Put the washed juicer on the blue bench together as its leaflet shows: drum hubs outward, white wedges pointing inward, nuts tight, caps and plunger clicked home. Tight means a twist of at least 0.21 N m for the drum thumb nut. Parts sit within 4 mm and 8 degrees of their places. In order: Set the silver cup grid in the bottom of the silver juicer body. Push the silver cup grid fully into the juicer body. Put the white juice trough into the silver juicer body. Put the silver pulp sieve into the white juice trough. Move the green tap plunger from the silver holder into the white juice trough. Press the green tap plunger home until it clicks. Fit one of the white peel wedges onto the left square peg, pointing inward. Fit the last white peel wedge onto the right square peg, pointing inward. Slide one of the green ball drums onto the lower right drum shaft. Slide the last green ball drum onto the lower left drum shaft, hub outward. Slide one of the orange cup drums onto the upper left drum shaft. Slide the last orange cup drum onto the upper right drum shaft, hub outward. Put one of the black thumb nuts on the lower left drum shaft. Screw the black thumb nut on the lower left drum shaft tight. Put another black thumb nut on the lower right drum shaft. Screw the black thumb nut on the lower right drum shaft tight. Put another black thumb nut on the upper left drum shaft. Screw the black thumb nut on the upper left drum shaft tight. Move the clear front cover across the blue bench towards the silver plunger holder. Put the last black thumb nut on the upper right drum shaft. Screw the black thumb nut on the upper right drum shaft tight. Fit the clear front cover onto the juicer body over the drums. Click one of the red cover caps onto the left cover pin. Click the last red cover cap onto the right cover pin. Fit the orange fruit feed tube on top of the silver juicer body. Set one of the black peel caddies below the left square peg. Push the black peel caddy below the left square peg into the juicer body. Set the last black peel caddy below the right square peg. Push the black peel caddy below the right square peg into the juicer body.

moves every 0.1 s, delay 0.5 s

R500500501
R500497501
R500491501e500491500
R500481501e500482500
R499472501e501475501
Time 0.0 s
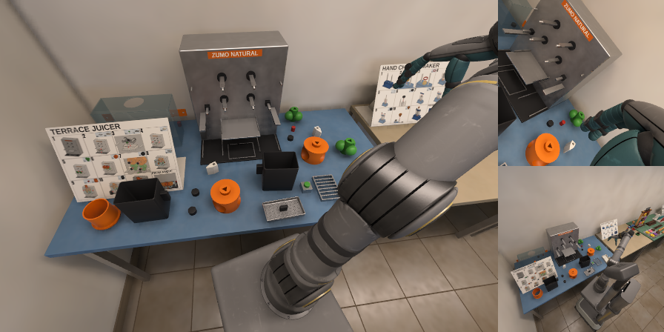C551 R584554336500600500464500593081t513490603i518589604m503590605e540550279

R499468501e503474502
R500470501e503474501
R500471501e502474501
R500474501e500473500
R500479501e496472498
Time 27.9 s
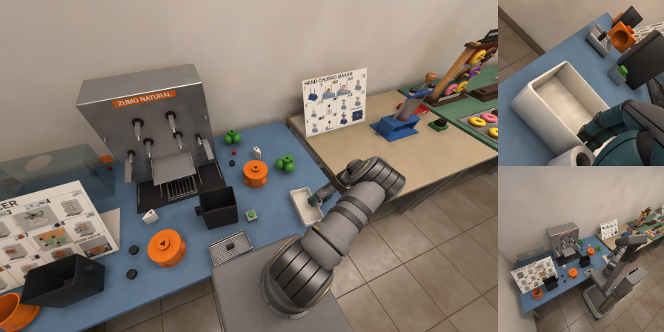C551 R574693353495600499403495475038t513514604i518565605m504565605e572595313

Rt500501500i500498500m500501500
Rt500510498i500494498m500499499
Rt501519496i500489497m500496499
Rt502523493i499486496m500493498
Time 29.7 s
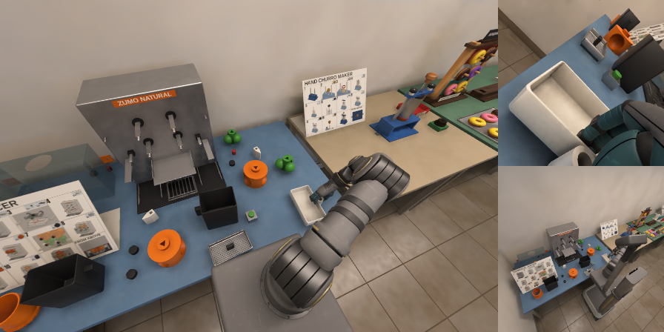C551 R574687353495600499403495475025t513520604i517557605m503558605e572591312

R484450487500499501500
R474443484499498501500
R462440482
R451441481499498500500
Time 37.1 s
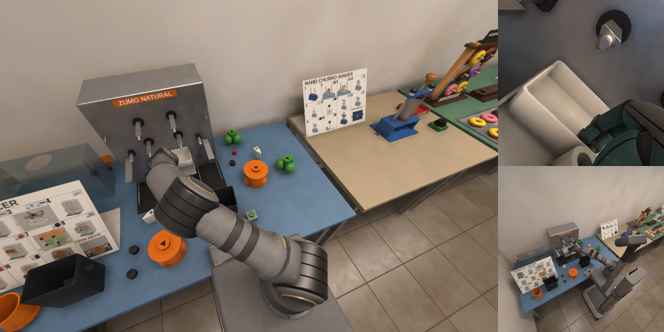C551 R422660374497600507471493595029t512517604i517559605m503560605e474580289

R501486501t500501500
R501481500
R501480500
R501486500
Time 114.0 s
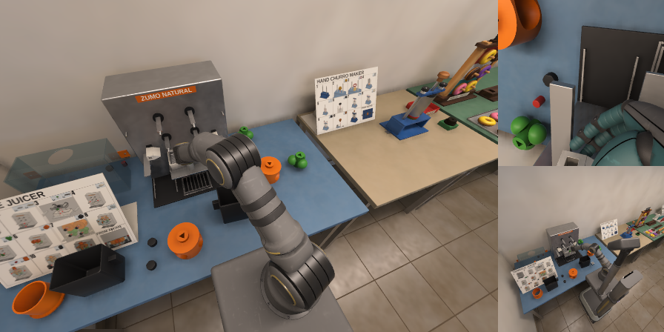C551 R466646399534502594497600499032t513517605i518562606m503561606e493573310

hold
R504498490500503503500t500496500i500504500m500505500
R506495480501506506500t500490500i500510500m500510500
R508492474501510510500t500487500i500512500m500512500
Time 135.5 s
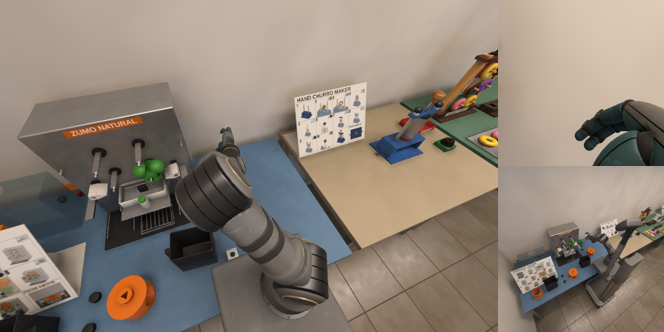C551 R472635389456570557527450582058t512504604i518575606m504575605e488562286

R482544546478489476500
R483543541480490478500
R490533529484492485500
R496520516
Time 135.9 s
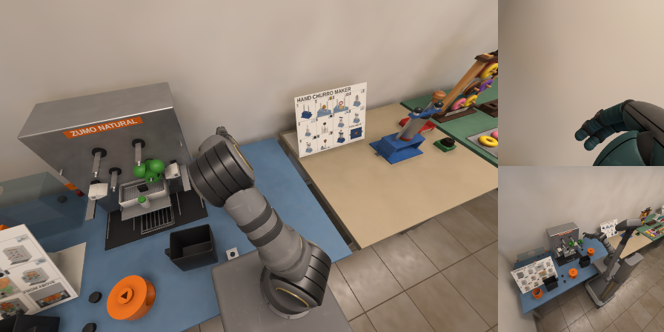C551 R466647401470590533505467594058t512504604i518575606m504575605e489566297

R500508506
hold
R500501500500500500500
hold
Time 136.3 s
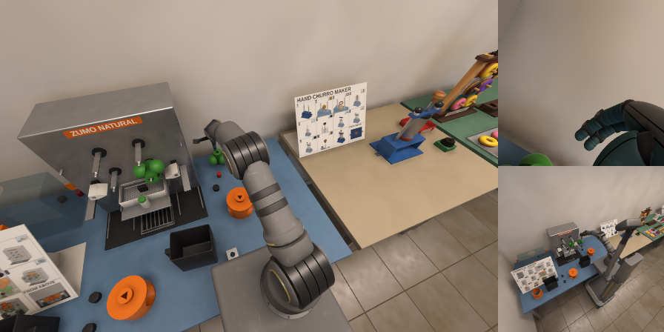C551 R459662414496600506487493599058t512504604i518575606m504575605e498581320

hold
R501512499500502500500
R501524498500504500500
R501531498
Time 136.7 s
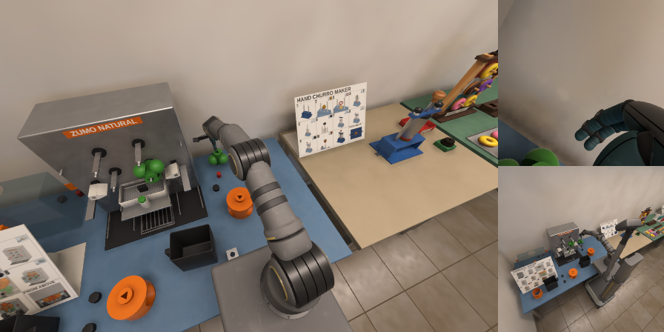C551 R459666417500600500484500599058t512504604i518575606m504575605e500591326

R501531499500503500500
R501525500
R501519500
R500511500
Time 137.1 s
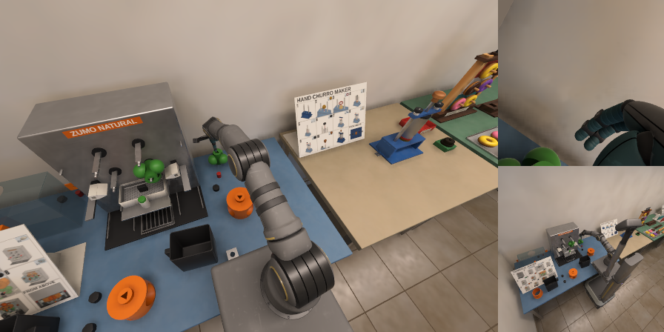C551 R459668417500600500485500599058t512504604i518575606m504575605e500591326

hold
hold
hold
hold
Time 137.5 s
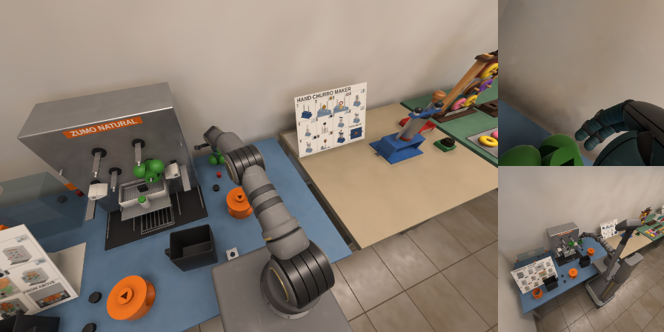C551 R459678416500600500488500599058t512504604i518575606m504575605e497597327

hold
Rt501503500i500499500m500497500
Rt501505500i500497500m500495500
Rm500495500
Rt500505500i500496500m500495500
Rt500505500i500497500m500495500
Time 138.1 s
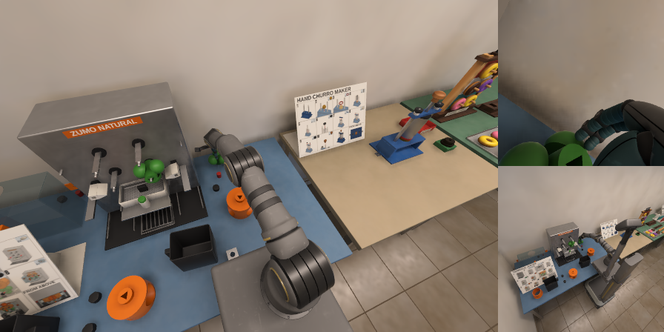C551 R459680416500600500488500599058t512504604i518575606m504575605e497599327

Ri500496500m500495500
Rt500504500i500496500m500495500
Rt500504500i500496500m500495500
Rt500504500i500495500m500495500
Rt500504500i500495500m499500500
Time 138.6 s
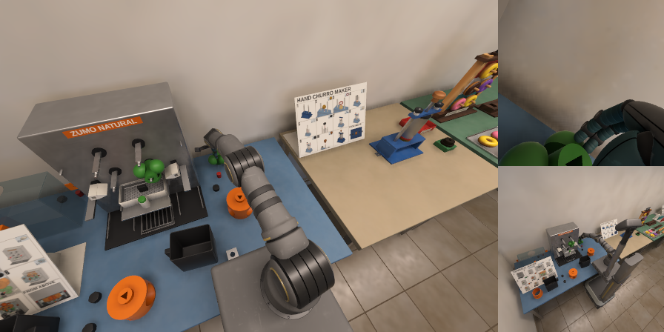C551 R459680416500600500488500599049t513509604i518572606m504570605e497599327

Rt500499500i500494500m500501500
Ri500493500
Rt500505499i500496499m500497499
Rt501518497i499491498m500493499
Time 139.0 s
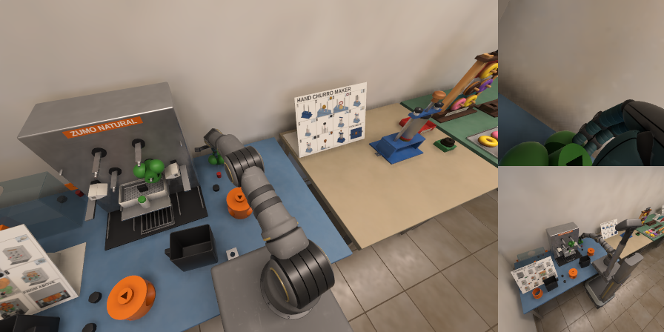C551 R459680416500600500488500599039t513514605i518567606m504564605e497599327

Rt502527493i499486496m500491498
Rt502528491i499484495m500491497
R501498500t502528491i499482495m501489497
R501490500
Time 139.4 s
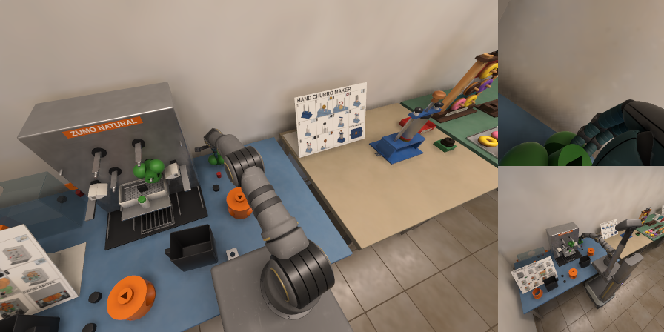C551 R459680416500600500488500599037t513514605i518562606m503564606e497599327

R501482500
R500481500
hold
R500494500
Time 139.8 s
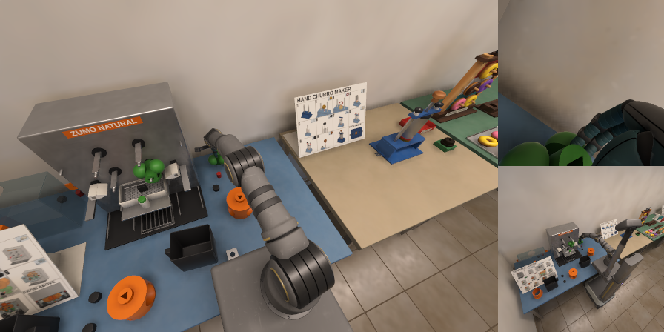C551 R459680416500600500488500599032t513517604i518561605m503562605e497599327

hold
hold
hold
R507479494497492494500
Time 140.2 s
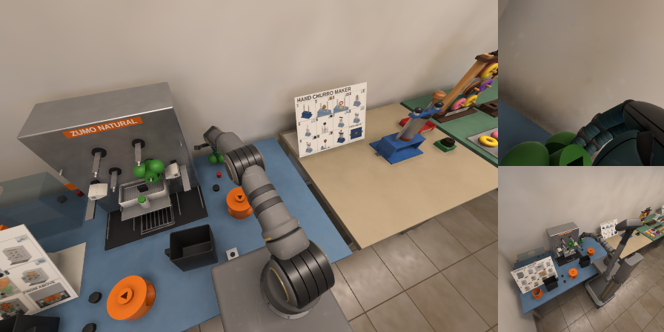C551 R459676416500600500488500599032t513517604i518561605m503563605e497596327

R513460487494484488500
R520447477492477482500
R522446468491473479500
R523451461491471478500
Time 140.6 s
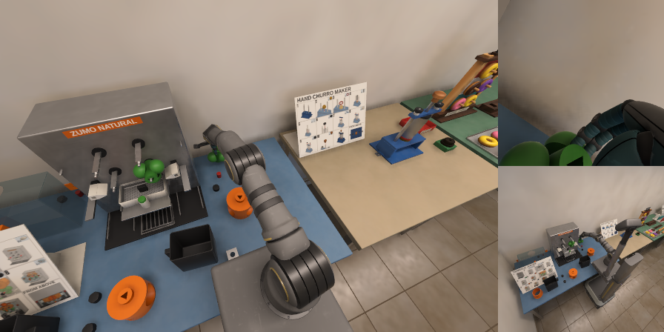C551 R459675416500600500488500599032t513517604i518561605m503563605e498595327

R522456457491469478500
R519461454492468478500
R517465452492468478500
R514470451493468478500
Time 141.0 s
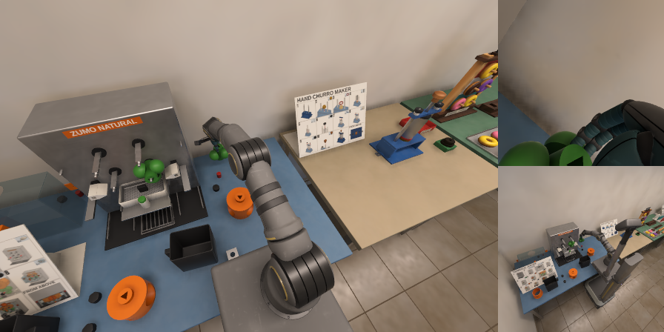C551 R463666413511599496475506597032t513517604i518561605m503563606e501588325

R512473450494467479500
R509476450494467480500
R507478450495466480500
R504481450496466480500
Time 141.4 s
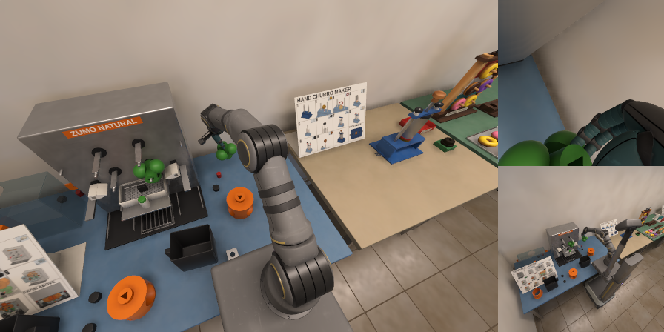C551 R470651400536593496448524582032t513517604i518561605m503563606e507573319

R502483449497466480500
R499485449498466481500
R497486449499465481500
R495488450500465482500
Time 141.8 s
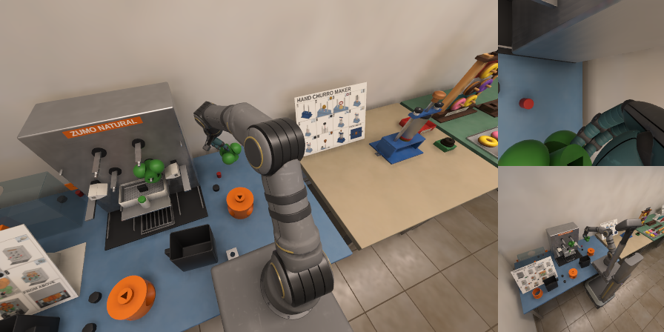C551 R475641384556582508430543557032t513517604i518561605m503563606e511562309

R493489450501465482500
R490491451502465482500
R487493451503465483500
R484494452504465483500
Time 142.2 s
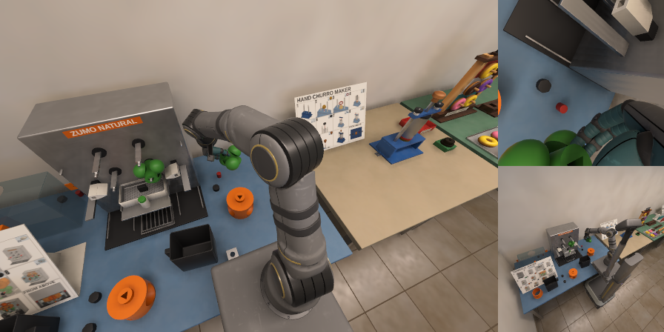C551 R476635368566569529425560527032t513517604i518561605m503563606e514555297

R482496453505466484500
R478497453506466484500
R475499454508466485500
R471500456509465486500
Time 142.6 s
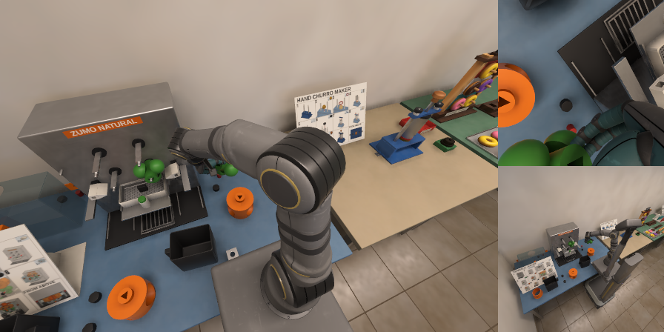C551 R474631353561556556433575499032t513517604i518561605m503563606e516550285

R466502457510465486500
R461503458512466487500
R455505459513467488500
R447508462514467489500
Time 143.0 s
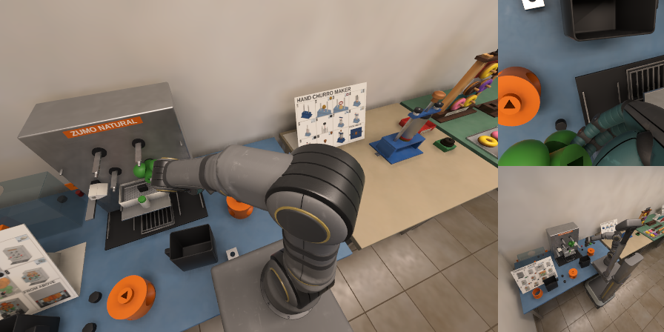C551 R467629338543542580453586481032t513517604i518561605m503563606e518549276

R440510465515468490500
R432513470516469491500
R427514476515473493500
R423515485512480495500t501527492m500488496
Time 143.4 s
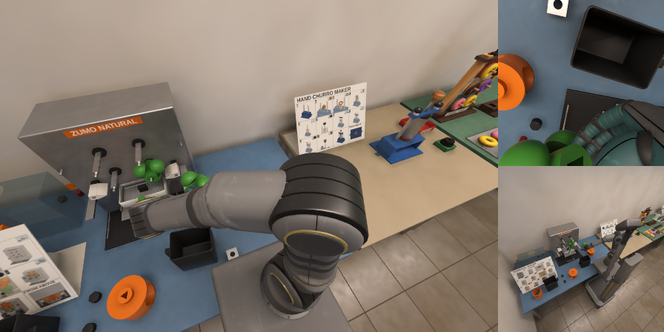C551 R455629324513527595476594477032t513517604i518561605m503563606e517549274

R423516495508487498500e441544517
R429515509505493499500
R440512521
R460507521
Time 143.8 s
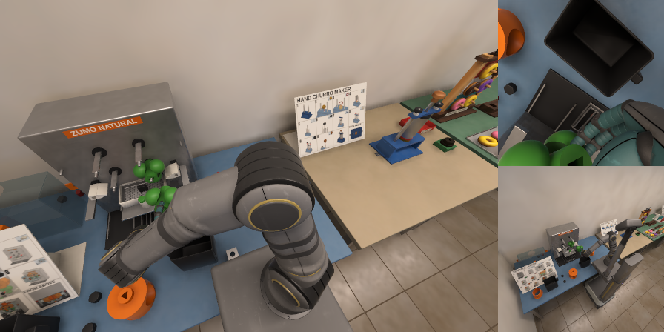C551 R435631312480511597495599488032t513517604i518561605m503563606e504553282

hold
hold
hold
hold
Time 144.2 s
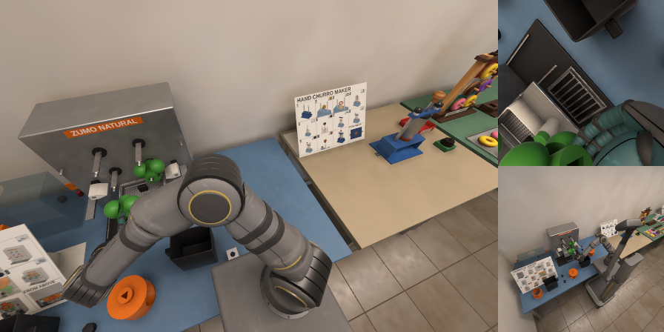C551 R410636308463502593501600498032t513517605i518561605m503562605e485566289

hold
hold
R500499504501500502500
R499499507
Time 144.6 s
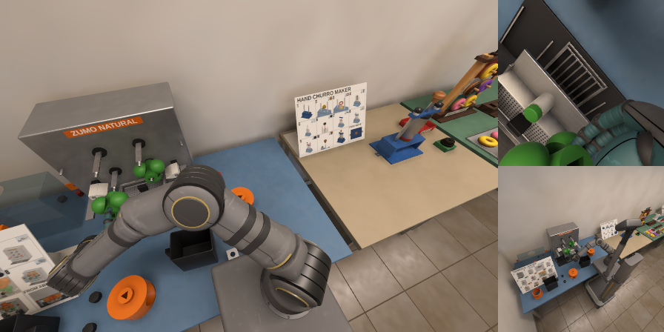C551 R399638313462501592502600499032t513517605i518561605m503562605e479573290

R499499508501500502500
R499499506
R499499505
R499499505
R499499507
